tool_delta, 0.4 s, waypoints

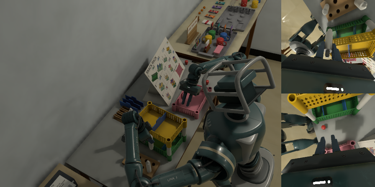R 148 1125 1037, -30 87 -39, -79 0 61, 20. L -59 1041 740, 35 93 12, -33 1 94, 23. Base. Camera 1291, -7 70 71, 99 10 0

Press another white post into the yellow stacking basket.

R500500500 L422500488498500495477 B500500500
